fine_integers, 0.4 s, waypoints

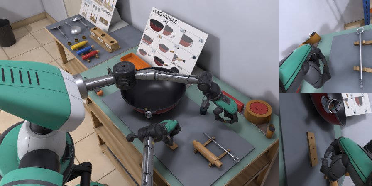R 550 83 51, 44 -7 -89, 26 96 5, 0, tips 17 35 106, 19 54 108, 6 44 67, -10 41 60, -22 40 55. L 782 138 53, -1 -1 -100, -92 40 1, 0, tips 18 -35 106, 19 -54 108, 7 -44 65, -10 -43 57, -22 -41 52. Base. Camera 425 -585 952, 1 73 -68, 99 -9 -8
55046,8324,5063,3645,26539,-142,0,1746,3521,10642,1872,5431,10815,614,4368,6729,-979,4143,6034,-2169,4043,5453,78166,13773,5339,17186,-26125,-19,0,1764,-3549,10594,1945,-5438,10796,656,-4392,6518,-986,-4255,5745,-2198,-4144,5224,0,0,0

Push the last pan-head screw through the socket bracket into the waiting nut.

53960,9943,5931,8459,29906,-412,19,1748,3890,10498,1892,5134,10635,607,4447,6674,-987,4163,6032,-2107,4044,5359,73633,15987,10593,19571,-21515,-999,0,1819,-3883,10438,1964,-5081,10619,654,-4393,6558,-1001,-4178,5825,-2130,-4095,5276,-6,-6,-3
